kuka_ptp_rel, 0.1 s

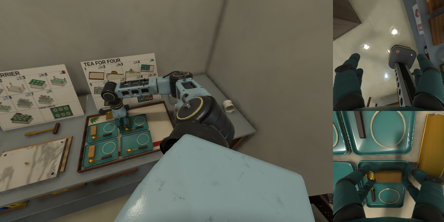R joints 45 62 -57 94 71 -84 78, 467 -353 833, 0 0 -100, 63 -78 0, 71, tips 18 -44 131, 19 44 131, -19 40 131, -19 -40 132. L joints 58 88 -44 130 -82 101 -35, 347 331 1032, 0 0 -100, 22 -98 0, 112, tips 19 66 131, 19 -66 131, -19 -66 131, -19 66 131. Torso joints 701. Base. Head -67 49. Camera 84 -72 1398, 26 -60 -75, -92 -40 0

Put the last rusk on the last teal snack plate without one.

R: GRIP(72.2)
R: SET_ring({ring_x 0.0, ring_y -1.6, ring_z 0.1})
